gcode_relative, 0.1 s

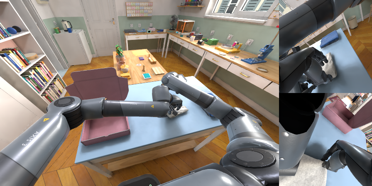R 538 -287 38, 0 -28 -96, 1 96 -28, 0, tips 13 39 123, 24 51 125, 6 45 63, -14 43 56. L 415 -309 111, 1 -11 -99, -33 94 -10, 41, tips 17 -18 124, 26 -76 125, 6 -76 125, -15 -76 121. Base. Head -14 43. Camera 131 -21 578, 71 -18 -68, -25 -97 0

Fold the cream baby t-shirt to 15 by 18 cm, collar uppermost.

T1 G91 G1 X-0.3 Y2.2 Z-2.7 A-0.3 B0.3 C0.0 S0.0
T2 G91 G1 X-0.1 Y1.5 Z-0.9 A0.0 B0.0 C0.5 S41.4
